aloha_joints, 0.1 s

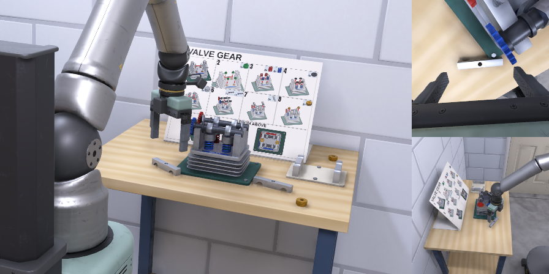R joints 5 34 6 98 -4 48 36, 576 2 81, 0 0 -100, -54 -84 0, 110. Torso joints 519. Camera -808 -461 545, 92 24 -29, 28 -96 8
[0.080, 0.588, 0.110, 1.712, -0.076, 0.844, 0.635, 1.00, 0.519]

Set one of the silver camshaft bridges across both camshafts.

[0.074, 0.616, 0.107, 1.728, -0.082, 0.798, 0.633, 1.00, 0.519]
